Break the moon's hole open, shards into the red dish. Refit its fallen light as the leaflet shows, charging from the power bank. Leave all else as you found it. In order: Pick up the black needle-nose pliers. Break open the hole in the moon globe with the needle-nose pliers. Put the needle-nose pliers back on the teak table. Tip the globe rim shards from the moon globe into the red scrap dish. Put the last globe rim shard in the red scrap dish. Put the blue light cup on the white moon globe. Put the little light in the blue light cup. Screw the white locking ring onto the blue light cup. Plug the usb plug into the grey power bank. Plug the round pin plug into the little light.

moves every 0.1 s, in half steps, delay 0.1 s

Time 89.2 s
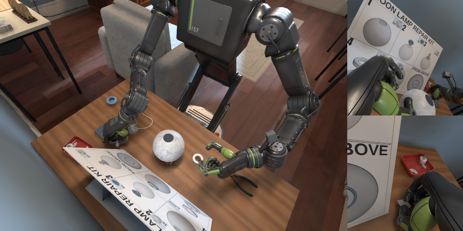C554 R449664336503598483402500481002t517534606i519557608m506545562r490542556l478542551e466631425 L526630313416521550551500586025t516481606i516426608m506456574r490460566l478461560e630626365

hold
R487494504498500500500
R468488505496502499500
R444480506491504497500e468490512
R421474503486506498500
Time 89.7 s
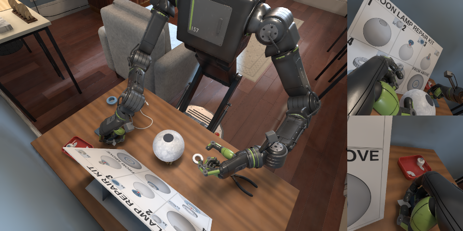C554 R442662336504598480402500482002t517534606i519557608m506545562r490542556l478542551e462630427 L526630313416521550551500586025t516481606i516426608m506456574r490460566l478461560e630626365

R408480495484506499500
R406494486483506497500
R404506474483506497500
R409514469486506498500
R437520476488506500500
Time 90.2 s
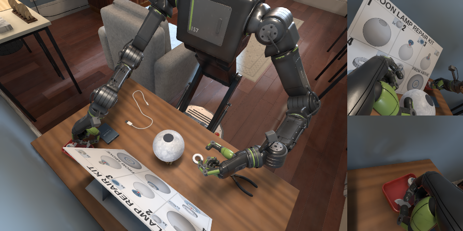C554 R417662330504594466401500488002t517534606i519557608m506545562r490542556l478542551e455624426 L526630313416521550551500586025t516481606i516426608m506456574r490460566l478461560e630626365

R467524487
R489528496
R496526501498500500500
R501526504
R501522504
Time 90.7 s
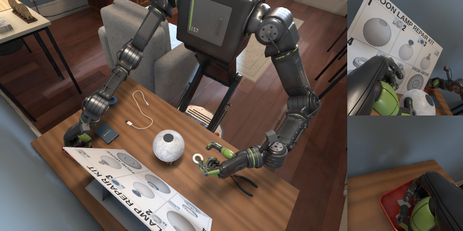C554 R413669328504593463401500489002t517534606i519557608m506545562r490542556l478542551e456624424 L526630313416521550551500586025t516481606i516426608m506456574r490460566l478461560e630626365

R500512502
hold
hold
Rt501503499i501496498
R500500502t500501499i500499499
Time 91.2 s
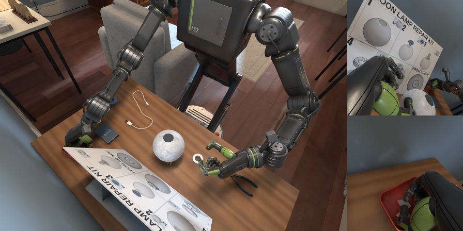C554 R413670328503593463401500489002t517534606i519557608m506545562r490542556l478542551e457623424 L526630313416521550551500586025t516481606i516426608m506456574r490460566l478461560e630626365

Rt500499500i500501500
Rt500496500i499503500
Rt500494500i499506500
R501498504t500496500i499507500m500499505r500500503l500499502
R501492504t500499500i499507499m500498507r500499504l501498506
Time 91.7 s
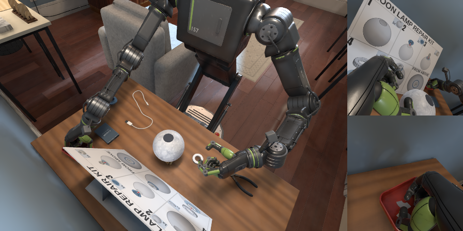C554 R413670328504593463401500489009t517530606i518562608m506545563r490542557l478541552e457624424 L526630313416521550551500586025t516481606i516426608m506456574r490460566l478461560e630626365

R501480504m500499508r500498507l500498505
R501462508i499503500m500500506
R502450514i500500501m500500505r500499505l500500502e484498513
R506442523i500498500r500500502e479500522
R509442529r500500502l501500502
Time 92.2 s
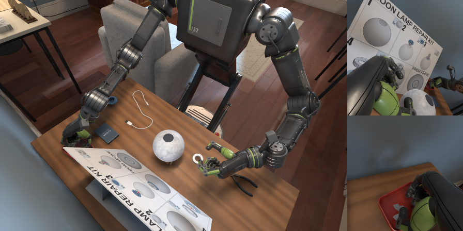C554 R413660331504593463401500490010t517529606i517566608m506543574r490540565l478539558e454624427 L526630313416521550551500586025t516481606i516426608m506456574r490460566l478461560e630626365

R506454525
R503470516
R501486508l500500501
hold
hold
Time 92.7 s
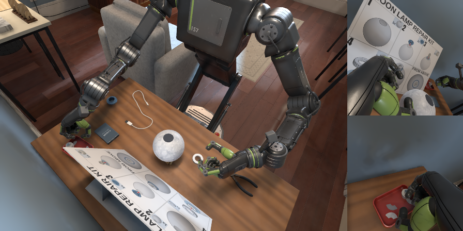C554 R415654334504593463401500489010t517529606i518565608m506543574r490540566l478539560e452624430 L526630313416521550551500586025t516481606i516425608m506456574r490460566l478461560e630626365

hold
Lt500500501i500499502
Lt501504508i498493510
Lt502514516i498481516
Lt501525515i499476513
Lt498526508i501482506
Lt498517501i501491500
Lt498507499i501495499
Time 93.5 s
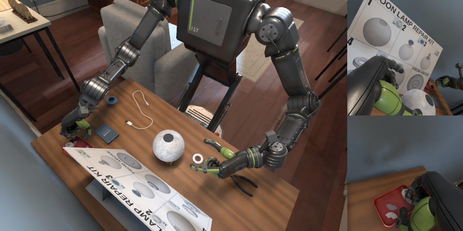C554 R414654334504593463401500489010t517529606i518565608m506543574r490540566l478539560e452624430 L526630313416521550551500586066t517508624i515398625m506456574r490460566l478461560e630626365

Lt499502499
hold
Ri500500501
Rt501496506i499506508m500500507
Rt500483516i500519516m499508528
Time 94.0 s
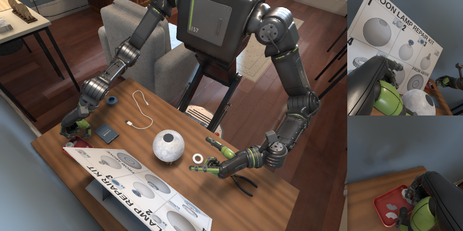C554 R415654334504593463401500489011t518529608i517567610m506543576r490540566l478539560e452624430 L526630313416521550551500586071t515512623i516394624m506456574r490460566l478461560e630626365

Rt501470517i502531515m498534545
Rt500467510i505532507m499559541
Rt499475502i503519501m501553522
Rt497488499i505508499m501528504
Rt497495499m501511500
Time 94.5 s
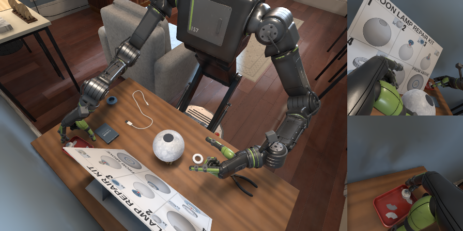C554 R415654334504593463401500489096t517489624i521604625m506602626r490540566l478539560e452624430 L526630313416521550551500586071t515512623i516394624m506456574r490460566l478461560e630626365

Rm501504499
Rt499504501i500495501m500495500 Lt500492502i500504502
R501496508500496500500t500516501i500488501m500489500 Lt500482502i500511502
R503496518502490502500i500489500m500488500 Li500512501
R505498530503482504500t500512500i500493499m500488500 Li500513500
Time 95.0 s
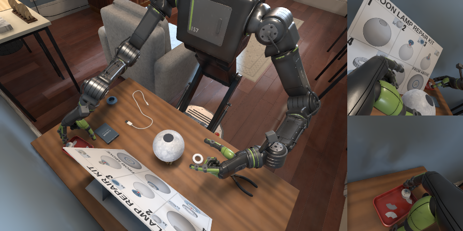C554 R415653336504593463401499486078t515501625i524593626m506595626r490540566l478539560e451625432 L526630313416521550551500586051t515497625i516405626m506456574r490460566l478461560e630626365

R507498541505474505500t500504500i500493499m500495500 Lt500494500i500509501m500500499r500500499l500500499
R508496549505468507500t500503500i500496500m500495500 Lt500499500i500503500m500500501r499500500l501500500
R511498551505464507500i500496500 Li499501500m500500501
R511498553505464507500t500505500i500501500r500500499l500500499 Lm500500501r500500501
R511498553507464505500t500501500i500499500r500501500l501500500
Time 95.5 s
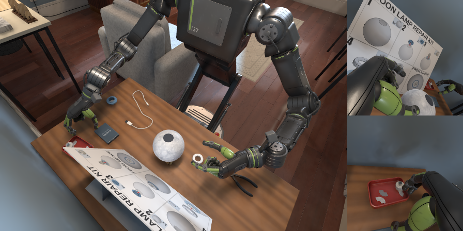C554 R418653348507595470409494458065t515507624i524587625m506587625r490540566l478539559e445628448 L526630313416521550551500586044t515494625i515412626m506456575r490460566l479461559e630626365

R511496551507464505500i500499500r500501500e470488564 Lm500500499
R513496551505464507500r500500501e470484562
R513498553505464507500
R513498553507466505500
R511496551507466505500
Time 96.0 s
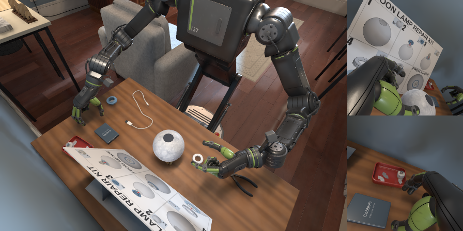C554 R421653362509597479429492431064t515508624i524587625m506587625r490540566l479539560e438624465 L526630313416521550551500586044t515494625i515413626m506456574r490460566l479461560e630626365

R513496551505464507500
R513498553505464507500
R513498551507464507500
R513498551507464505500
R513496551507464505500
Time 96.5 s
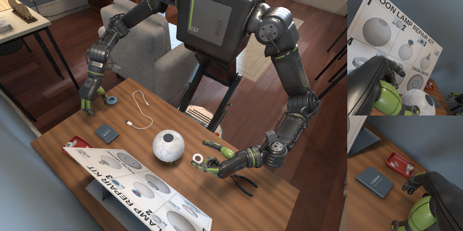C554 R424653376508599488456493411064t515508624i524587625m506587625r490540566l479539560e433616480 L526630313416521550551500586044t515494625i515413626m506456574r490460566l479461560e630626365

R513496553507466507500
R513498553505466507500
R513498551505464505500
R515496550507464505500
R514496548507466507500
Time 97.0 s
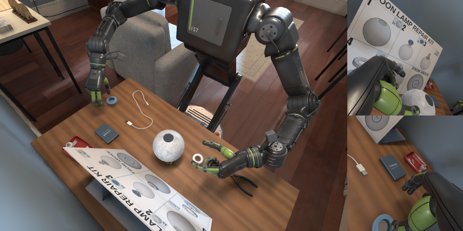C554 R428653390504600496488496401064t515508624i524587625m506587625r490540566l479539560e430606491 L526630313416521550551500586044t515494625i515413626m506456574r490460566l479461560e630626365

R512496547505468507500
R508498537505476503500
R506498523502484502500
R504498511
hold
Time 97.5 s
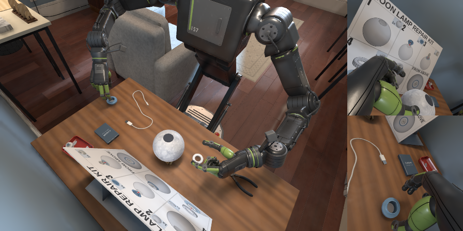C554 R429652398500600499507499400064t515508624i524587625m506587625r490540566l479539560e429599497 L526630313416521550551500586044t515494625i515413626m506456574r490460566l479461560e630626365

hold
hold
hold
R502498500
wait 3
R502510500
R502522498
R501536496
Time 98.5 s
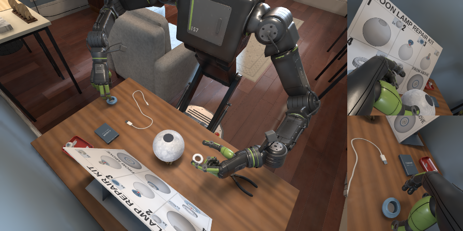C554 R430654397500600500507499400064t515508624i524587625m506587625r490540566l479539560e430601497 L526630313416521550551500586044t515494625i515413626m506456574r490460566l479461560e630626365

R501542496
R504540497
R502532500
R500524500
R500516500
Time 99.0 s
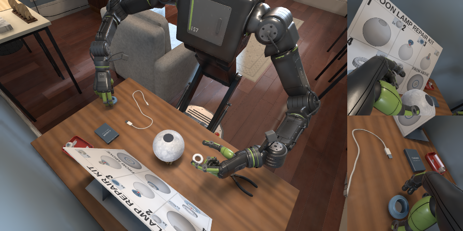C554 R430664396500600500507500400064t515508624i524587625m506587625r490540566l479539560e431606495 L526630313416521550551500586044t515494625i515413626m506456574r490460566l479461560e630626365

R500508502
hold
hold
hold
Rt500505500i500495500m500495500
hold
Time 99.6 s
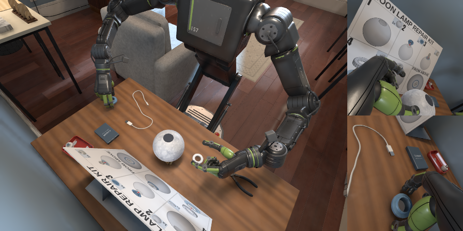C554 R430666396500600499507499400062t515508624i524585625m506586625r490540566l479539560e432606495 L526630313416521550551500586044t515494625i515413626m506456574r490460566l479461560e630626365

Ri500495500m500495500
Rt500504500i500495500m500495500
Rt500504500i500495500m500495500
Rt500504500i500495500m500495500
Rt500504500i500495500m500495500
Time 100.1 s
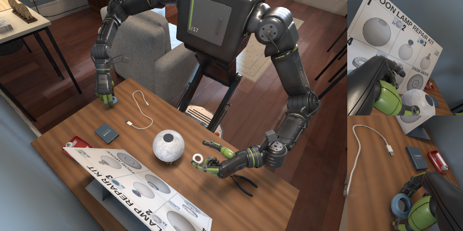C554 R430666396500600499507499400046t515515625i524576625m506577626r490540566l479539560e432606495 L526630313416521550551500586044t515494625i515413626m506456574r490460566l479461560e630626365

Rt500504500i500495500m500495500
Rt499500500i500499500m500499500
Rt500508499i500497500m500497499r500500498l500500499
Rt501517497i499494499m500494498r500500497l500500497
Rt502522496i499491498m500491497r500500497
Rt502520496i499491498m500490497r500500497l501500497
